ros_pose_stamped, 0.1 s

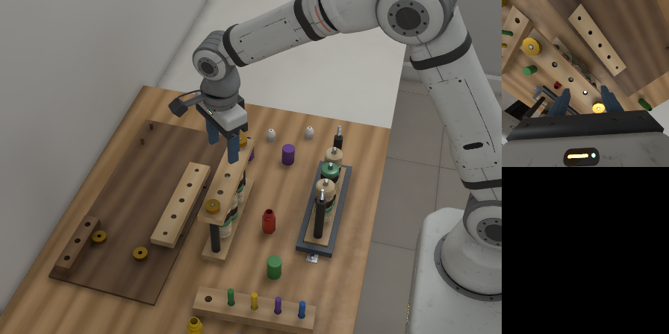R 582 -80 188, -1 0 -100, 79 -62 -1, 58. Base. Camera 274 777 1082, 19 -66 -72, -96 -27 -1
pose: {position: {x: 0.5817, y: -0.0803, z: 0.1879}, orientation: {x: -0.899, y: -0.437, z: 0.003, w: 0.004}}
gripper: {position: 0.0584}
base: {forward: 0.0000, left: 0.0000, turn_left: 0.000}

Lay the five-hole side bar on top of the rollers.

pose: {position: {x: 0.6013, y: -0.0729, z: 0.1877}, orientation: {x: -0.861, y: -0.508, z: 0.001, w: 0.004}}
